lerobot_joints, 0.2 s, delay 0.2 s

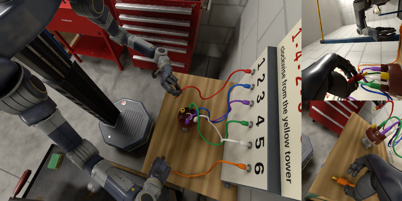R joints 40 37 -28 61 -127 100 88, 487 -287 850, -4 0 -100, 14 99 0, 28, tips 15 25 124, 24 68 126, 6 68 126, -10 41 66, -21 39 60. L joints 85 24 -103 90 -50 42 21, 500 51 981, 86 -45 -26, 25 79 -56, 10, tips 16 -33 124, 24 -58 125, 6 -59 125, -10 -43 56, -22 -42 51. Torso joints 644. Base. Camera 546 -274 1586, -24 37 -90, 95 30 -13
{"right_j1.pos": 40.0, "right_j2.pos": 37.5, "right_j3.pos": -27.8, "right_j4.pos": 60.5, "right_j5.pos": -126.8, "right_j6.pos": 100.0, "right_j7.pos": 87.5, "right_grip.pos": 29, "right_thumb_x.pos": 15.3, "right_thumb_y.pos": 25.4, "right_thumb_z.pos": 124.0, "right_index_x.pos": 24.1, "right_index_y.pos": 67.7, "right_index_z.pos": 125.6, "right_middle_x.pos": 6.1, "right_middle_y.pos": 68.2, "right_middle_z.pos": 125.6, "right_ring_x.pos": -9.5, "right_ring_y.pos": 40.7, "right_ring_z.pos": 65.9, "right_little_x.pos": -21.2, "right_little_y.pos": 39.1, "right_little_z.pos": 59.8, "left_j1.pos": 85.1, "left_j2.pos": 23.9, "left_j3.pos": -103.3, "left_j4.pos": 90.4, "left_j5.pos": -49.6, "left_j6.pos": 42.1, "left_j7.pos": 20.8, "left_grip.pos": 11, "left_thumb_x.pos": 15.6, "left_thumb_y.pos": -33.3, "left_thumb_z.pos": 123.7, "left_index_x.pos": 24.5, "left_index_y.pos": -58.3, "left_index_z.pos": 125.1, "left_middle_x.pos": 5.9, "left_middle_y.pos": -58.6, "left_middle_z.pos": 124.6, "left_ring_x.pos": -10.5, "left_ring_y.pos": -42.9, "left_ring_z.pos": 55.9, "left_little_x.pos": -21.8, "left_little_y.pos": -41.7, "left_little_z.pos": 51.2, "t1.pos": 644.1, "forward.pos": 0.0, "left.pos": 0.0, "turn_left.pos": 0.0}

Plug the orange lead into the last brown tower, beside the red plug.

{"right_j1.pos": 40.0, "right_j2.pos": 37.4, "right_j3.pos": -27.8, "right_j4.pos": 60.7, "right_j5.pos": -126.8, "right_j6.pos": 99.9, "right_j7.pos": 87.4, "right_grip.pos": 28, "right_thumb_x.pos": 15.2, "right_thumb_y.pos": 25.6, "right_thumb_z.pos": 124.0, "right_index_x.pos": 24.1, "right_index_y.pos": 67.6, "right_index_z.pos": 125.6, "right_middle_x.pos": 6.3, "right_middle_y.pos": 68.4, "right_middle_z.pos": 125.7, "right_ring_x.pos": -9.5, "right_ring_y.pos": 40.8, "right_ring_z.pos": 65.6, "right_little_x.pos": -20.6, "right_little_y.pos": 39.3, "right_little_z.pos": 59.2, "left_j1.pos": 73.3, "left_j2.pos": 21.7, "left_j3.pos": -95.0, "left_j4.pos": 87.6, "left_j5.pos": -56.5, "left_j6.pos": 40.6, "left_j7.pos": 5.6, "left_grip.pos": 0, "left_thumb_x.pos": 19.1, "left_thumb_y.pos": -62.2, "left_thumb_z.pos": 110.7, "left_index_x.pos": 20.8, "left_index_y.pos": -41.9, "left_index_z.pos": 118.4, "left_middle_x.pos": 5.3, "left_middle_y.pos": -46.1, "left_middle_z.pos": 118.4, "left_ring_x.pos": -10.7, "left_ring_y.pos": -43.3, "left_ring_z.pos": 55.6, "left_little_x.pos": -21.3, "left_little_y.pos": -41.4, "left_little_z.pos": 51.5, "t1.pos": 644.0, "forward.pos": 0.0, "left.pos": 0.0, "turn_left.pos": 0.0}
